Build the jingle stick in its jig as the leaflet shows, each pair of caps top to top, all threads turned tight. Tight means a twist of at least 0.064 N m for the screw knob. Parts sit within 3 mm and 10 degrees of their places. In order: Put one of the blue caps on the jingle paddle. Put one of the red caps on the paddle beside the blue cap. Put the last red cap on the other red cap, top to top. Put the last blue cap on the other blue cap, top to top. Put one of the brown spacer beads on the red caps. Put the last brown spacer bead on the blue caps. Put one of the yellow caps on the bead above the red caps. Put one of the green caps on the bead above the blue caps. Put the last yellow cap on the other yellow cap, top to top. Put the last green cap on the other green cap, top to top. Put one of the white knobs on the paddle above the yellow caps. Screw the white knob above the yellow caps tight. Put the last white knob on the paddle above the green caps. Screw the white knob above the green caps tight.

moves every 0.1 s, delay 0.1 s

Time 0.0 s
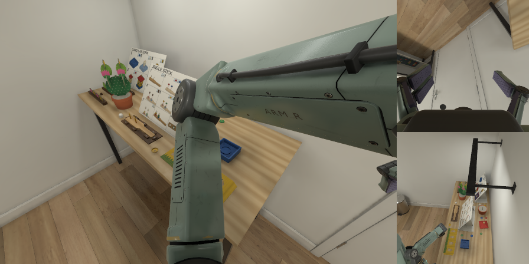C538 R569549267558580517483491598120e497541329

hold
R500497500
R500490500e500491500
R500484500e500483500
R500482500e500480501
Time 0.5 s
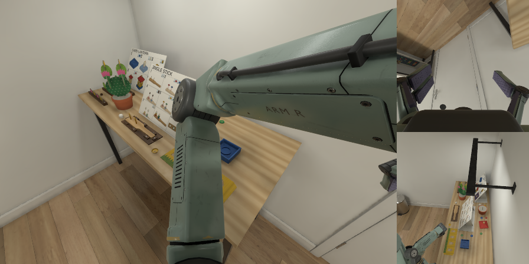C538 R569548267558580517483492598120e497541329

R500487500e500485501
hold
hold
hold
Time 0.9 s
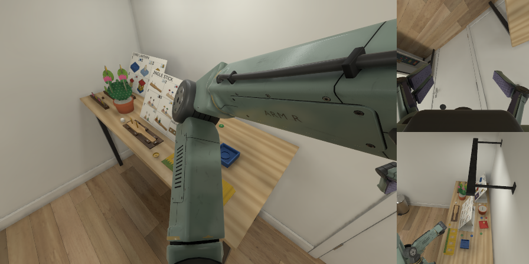C538 R569550267558580517483492598120e497541329

R500499500
hold
R499499502500499500460
R497497509498497501460
R494498519495495502460e475506501
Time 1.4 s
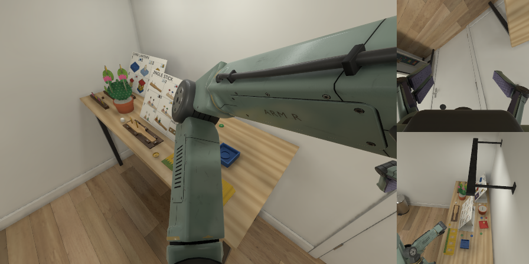C538 R569549269557580517481492598116e496541329

R489505532493492502460e456513501
R485512544492489503460e444520500
R484518549491488503460e440522495
R484520549491488504460e447522493
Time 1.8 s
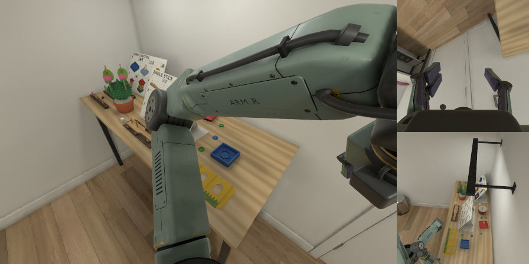C538 R563553285552584515468503595083e475548329

R483522550491487504463e459527495
R483523551492487504500e461523491
R483524550493487504500e462517487
R482523550493487504500e470518489
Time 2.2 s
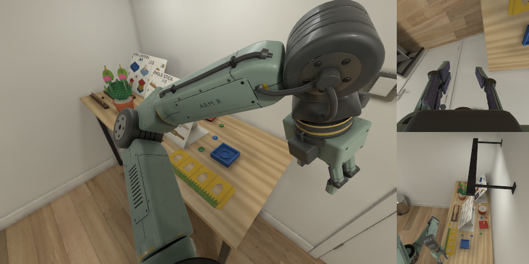C538 R556563306544589513451513586047e458558324

R484523549493487504500e481520494
R484525549494487504500e483519494
R484525549497486502500e484518493
R484524549500486500500e484519492
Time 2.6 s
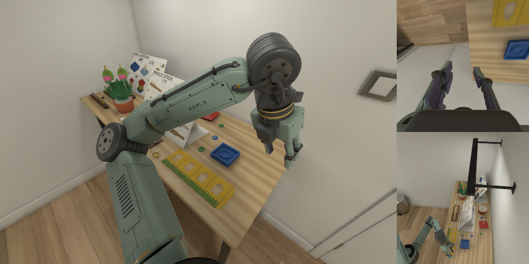C538 R548573327538592512435518574046e450567322

R484524550502486500500e485518492
R484525550503486501500e488515493
R484525551503485501500e490514494
R485525550503485500500e492515495
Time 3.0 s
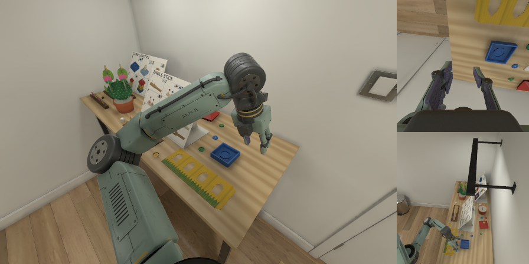C538 R542582345535591520423516561046e445573319

R485525550504486500500e494513496
R485525549504486501500e497510498
R485525548502485501500
R484526549500484502500
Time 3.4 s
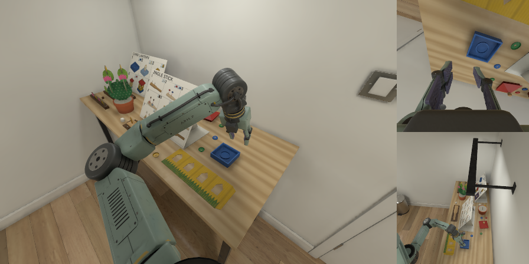C538 R535593366530591530412514545046e442578317

R485526549496485503500
R486527548493485504500e515499511
R486527547491485504500e520495514
R486527546490485505500
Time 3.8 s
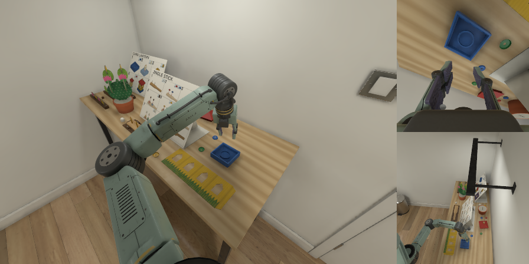C538 R528605386519594527404513523046e446581320

R486529546489485505500
R487529543489484506500
R489527537489484506500
R493523528490486506500
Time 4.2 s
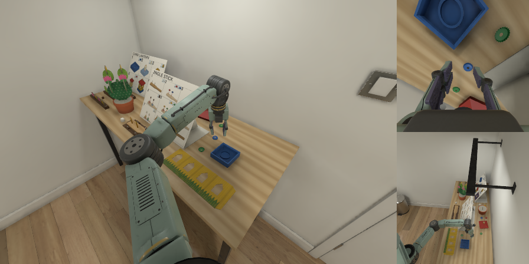C538 R520619406507599511400507496046e463580330

R497517516491489505500
R499512507492492504500
R501505502496496503500
R502502501
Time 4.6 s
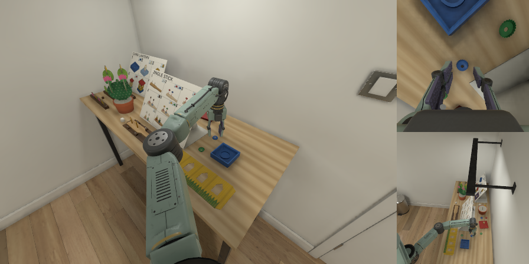C538 R518625410501600500401501484046e473579333

hold
R501500500
hold
hold
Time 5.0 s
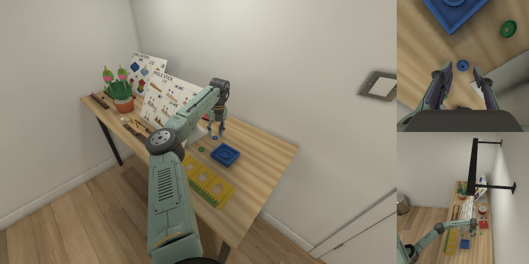C538 R519625411500600500401500483046e474579334

hold
R500501498
R501502496
R501503495500500500496
R501504496
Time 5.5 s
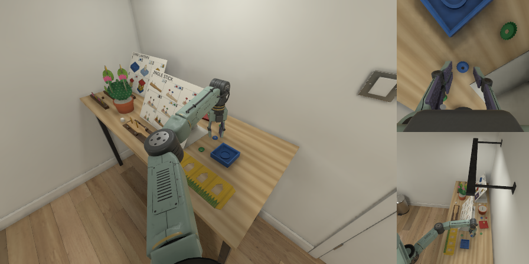C538 R519626410500600500401500484046e473580334

R500505498
R500505500
R500505500
R500505500
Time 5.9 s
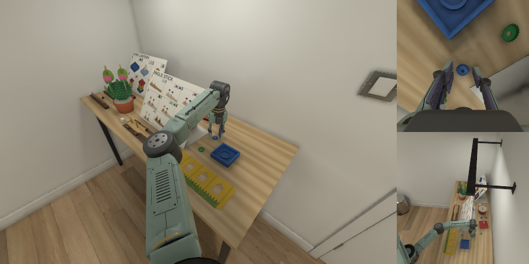C538 R519628409500600500401500483042e472581333

R500505500
R500505500e499498500
R500505500e499498500
R500500500e500500500
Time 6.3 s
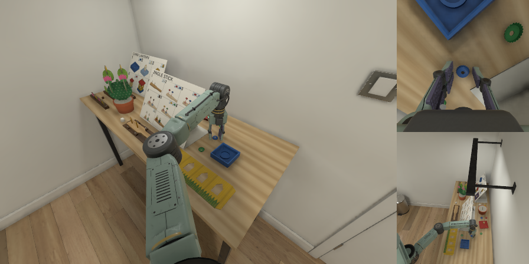C538 R519629409500600500401500483042e472581333

Re501504500
hold
hold
hold
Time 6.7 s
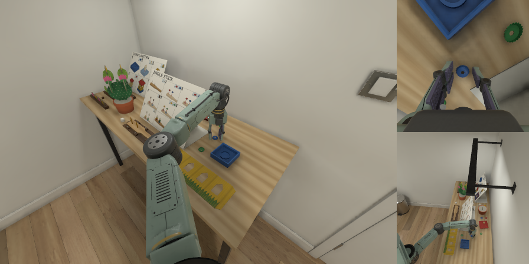C538 R519630409500600500401500483042e472582333

hold
R500500501
R500500503
hold
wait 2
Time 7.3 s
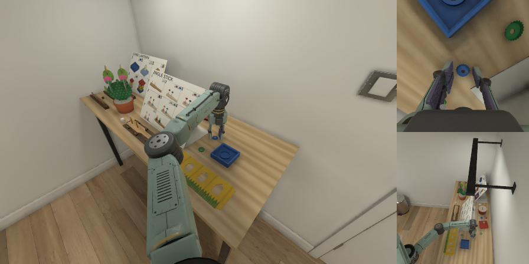C538 R519630410500600500401500484042e473582333

R499500500500499500482
hold
R500500500
hold
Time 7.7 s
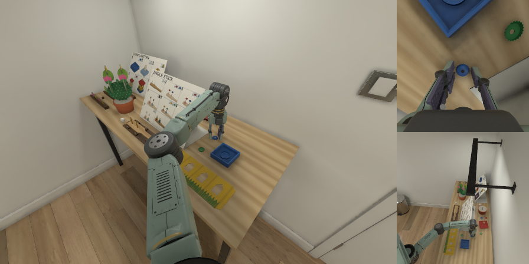C538 R519630410500600500402500483030e473582333

hold
hold
R500495499500499500500
R501487497500497500490
R505478489500493500500
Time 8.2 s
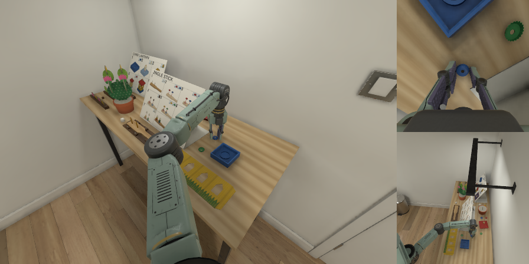C538 R519629409500600500402500482030e473582333

R511473478500490500500
R516474467500489500500
R520478458500488500500e478475491
R522485453499488499500e480469492
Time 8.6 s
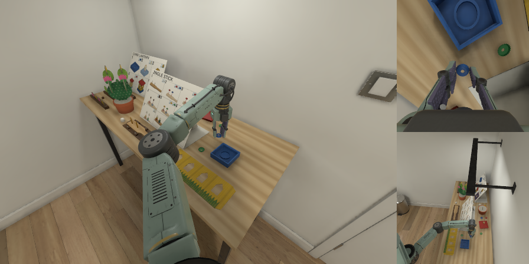C538 R525618399500600501405500468029e466576331

R522488451498487499500e484477492
R523492451499487499500e488481493
R523494452499488500500e491484494
R522494449499488500500e495488496
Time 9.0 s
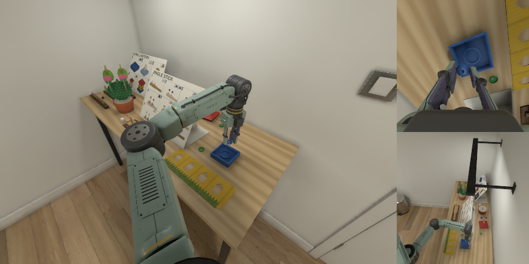C538 R533613381500600501412501453029e461568328

R521494448499487499500e496493497
R515495448499487499500e494494496
R509494446498488500500e492493495
R499493447498488500500e485492491
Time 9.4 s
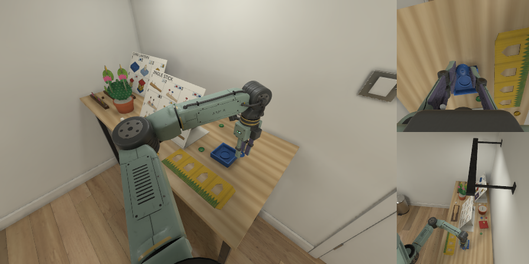C538 R542611360500600501422501438029e459564326

R487492449499487500500
R474493454499487500500
R463493462499488500500
R456494471498488500500e458500468
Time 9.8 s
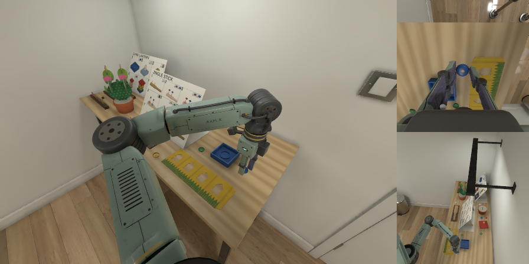C538 R535608337500600501436501423029e446562318

R451494477499487500500e455497460
R449494483499488500500e456486451
R447495487499488500500e458488446
R445495489499487500500e462497445
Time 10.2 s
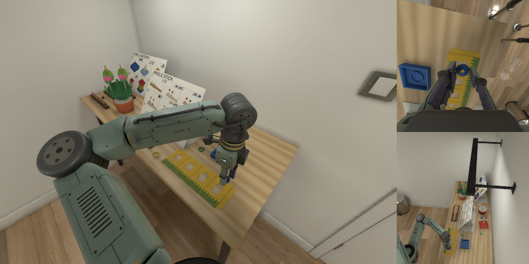C538 R518605328500600501448501414029e432560304

R446496490499487500500e467505446
R446495491499488501500e472493440
R447495491500488501500e478491439
R451496491500488501500e483498446
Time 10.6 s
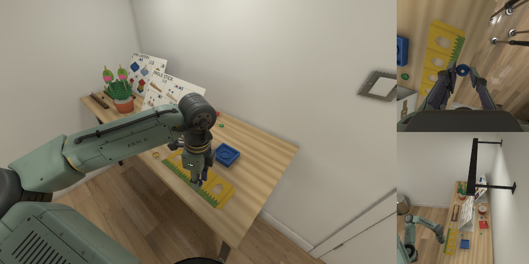C538 R495603323501600500465500406029e417559279

R460497492500488500500e489501456
R469498495499489500500e495492464
R480498496500491501500e499487473
R490499498500495501500e501489485
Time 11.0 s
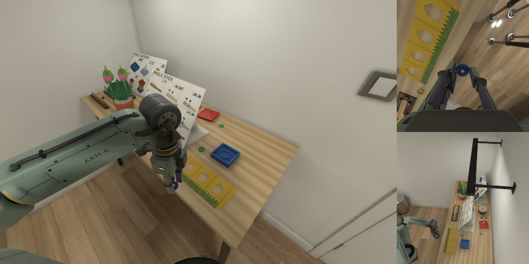C538 R478602320501600500482500402029e412557259

Re501494494
R499500500
hold
hold
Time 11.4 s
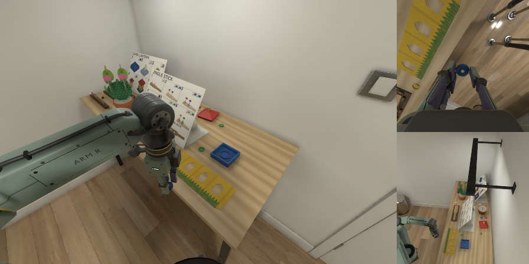C538 R475602319500600500486500401029e413554255

B501501500
B503504498
B507508496
B511512493
B514516491
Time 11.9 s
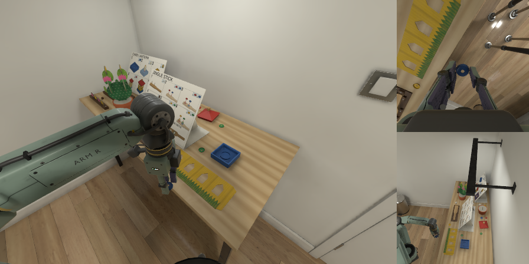C538 R475601319500600500486500401029e412554256

B517520489
B520524488
B524528486
B527531484
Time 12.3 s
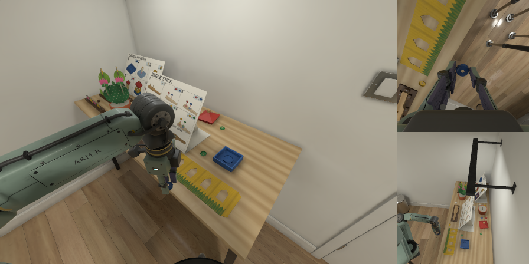C538 R475601319500600500486500401029e413554255

B530534482
B532536480
B534539479
B536541478
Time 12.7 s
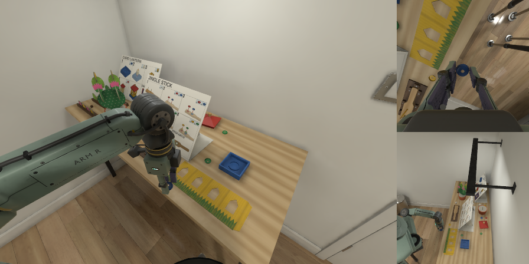C538 R475601319500600500486500401029e411554258

B537542478
B539543477
B539544476
B539544476
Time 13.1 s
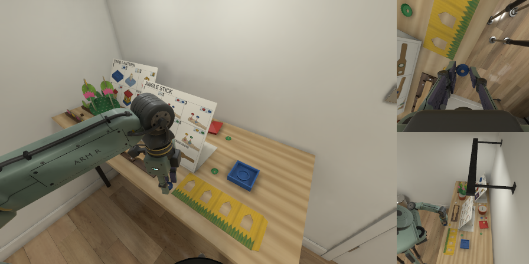C538 R475601319500600500486500401029e413554255

B538544477
B538543477
B538543477
B537542477
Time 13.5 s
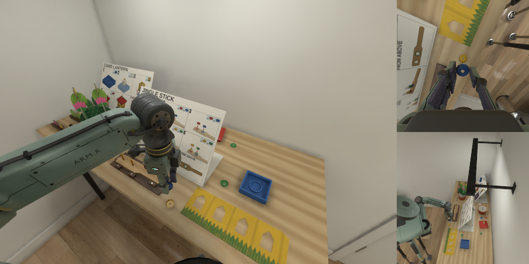C538 R475602319500600500486500401029e413554255

B535540479
B534539480
B532536481
B530533482
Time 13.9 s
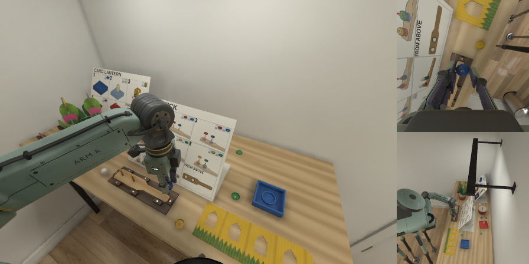C538 R475602319500600500486500401029e413554255

B526530484
B523527486
B521524487
B517520489
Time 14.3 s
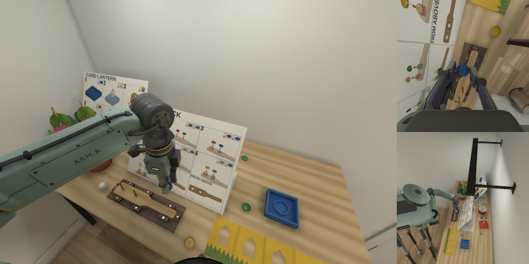C538 R475602319500600500486500401029e413554255

B514516491
B510512494
B507508496
hold
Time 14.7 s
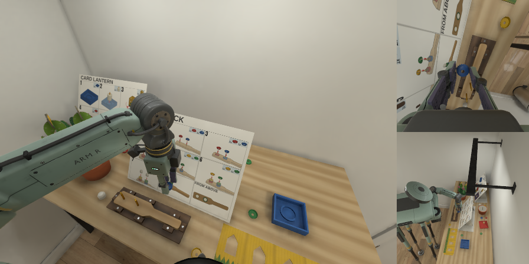C538 R475602319500600500486500401029e413554255

hold
hold
hold
hold
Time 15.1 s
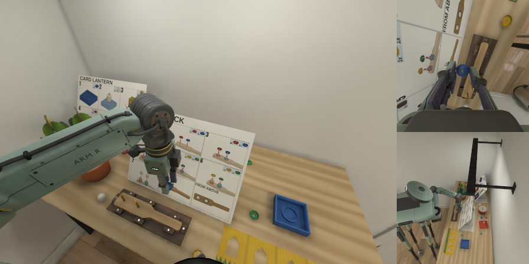C538 R475601319500600500486500401029e413554255

hold
R500497500500493500500
R500493500500485500500
R498490500500482500500
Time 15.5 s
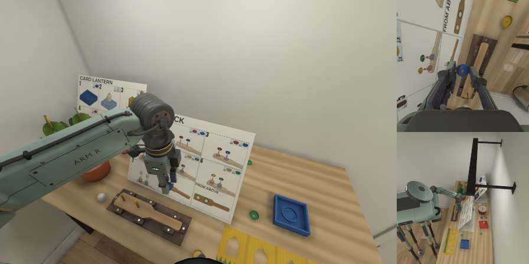C538 R475601319500600500489500401029e413554255

R495489499500482500500e504486490
R490491498500483500500e503488486
R486493498500482500500e502491483
R482497497500482500500e501495481
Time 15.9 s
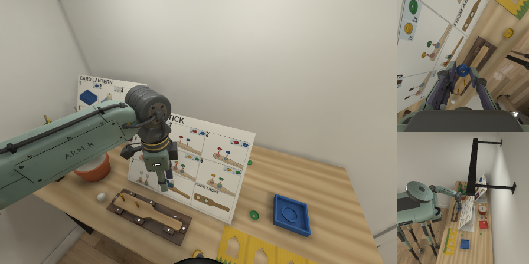C538 R473597319500600500516500401029e414548251

R479502496500482500500e500499479
R476505496500482500500e500501478
R474508496500483500500e500503478
R474510496500483500500e501503480
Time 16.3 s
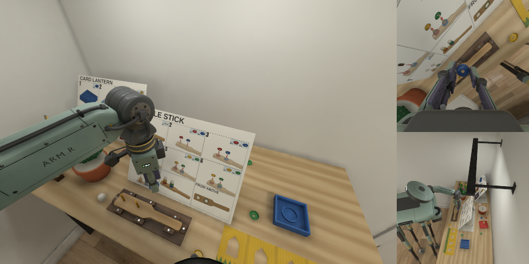C538 R463598317500600500544500410029e415548240

R474511496500482500500
R476512496500482500500
R479513496500482501500
R484514497500482501500
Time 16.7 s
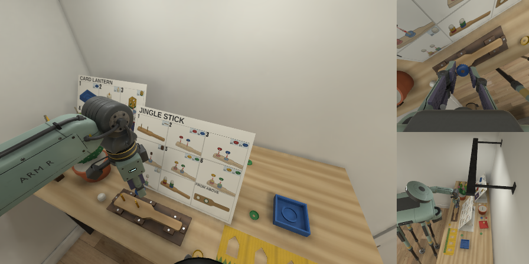C538 R453602315501600500565500424029e415550232

R487514498500482500500e502499490
R492513499500483500500e502496493
R494511499500483500500e502497496
R497509499500483501500e502496497
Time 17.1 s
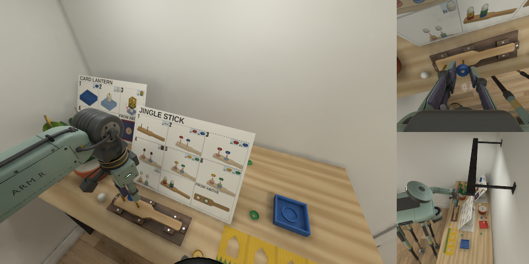C538 R448608314501600500581499442029e416549230

R499507500500484500500e502496498
R500507500500489500500
R500506500
R500504500
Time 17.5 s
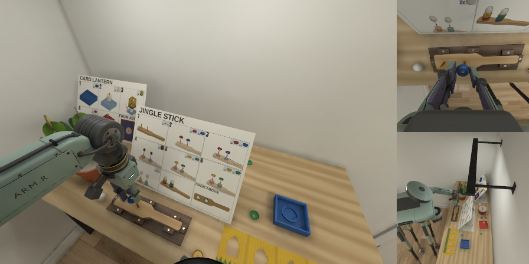C538 R447611314500600500592500461029e416548229

R500503500
hold
hold
hold
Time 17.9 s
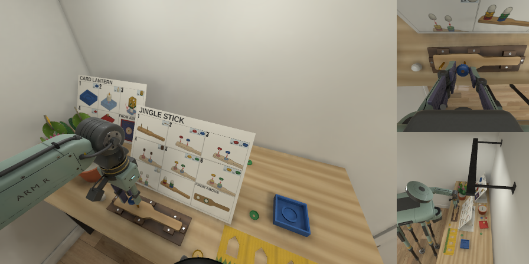C538 R447612314500600500592500461029e416549229

R502500500
R504500501
R505500501
R504500501
R502501500
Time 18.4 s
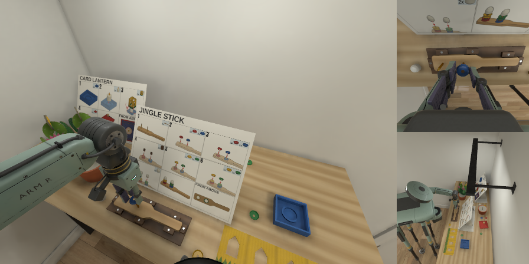C538 R448612314500600500592500461029e416548230

R501503500
R500505500
R500505500
R500506500
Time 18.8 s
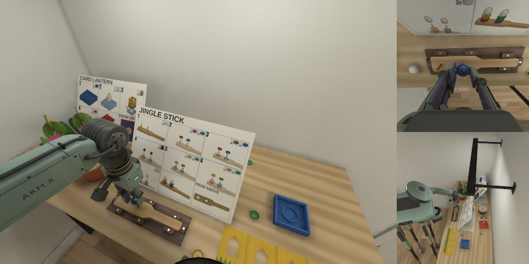C538 R449614314500600500592500461029e416549230

R500506500
R500506500
R500505500
R500505500
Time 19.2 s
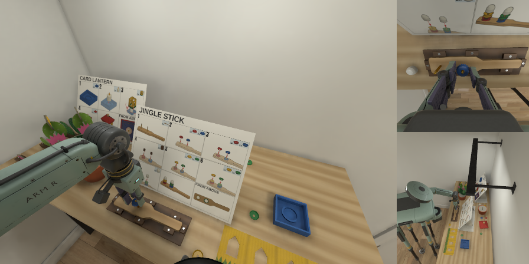C538 R449616314500600500592500461029e415550231

R500500500
hold
hold
hold
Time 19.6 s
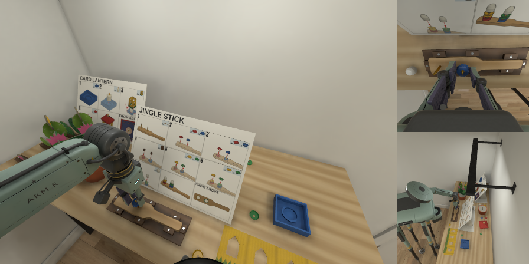C538 R449617314500600500592500461029e415550231

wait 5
R500502500
R500504500
R500500500
hold
hold
hold
hold
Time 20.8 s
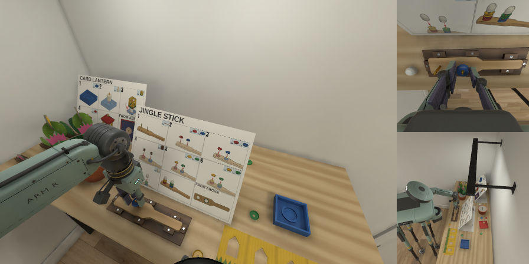C538 R449617314500600500592500461029e415551231

hold
R500499500
R500497500
hold
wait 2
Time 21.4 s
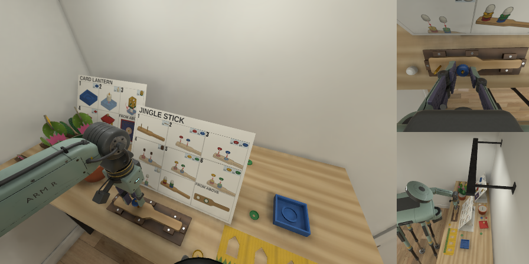C538 R449616314500600500592500461029e415550231

hold
R499500500
R499501500
R499503500
R500505500
R500506500
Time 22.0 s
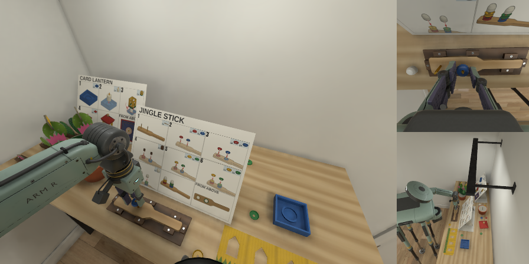C538 R448616314500600500592500461029e415551231

R500506500
R500505500
R501505500
R501505500
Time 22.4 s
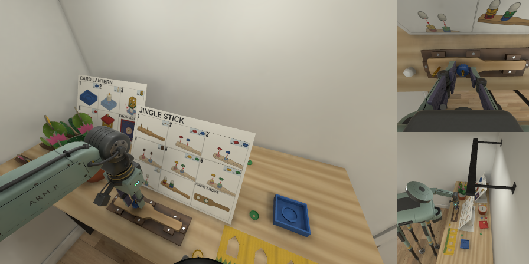C538 R448619314500600500592500461029e415552231

R500505500
R500505500
R500506500
R500506500
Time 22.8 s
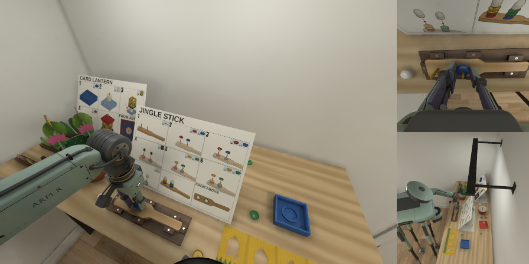C538 R449621314500600500592500461029e414553231

R500505500
R500505500
R500504500
R500503500
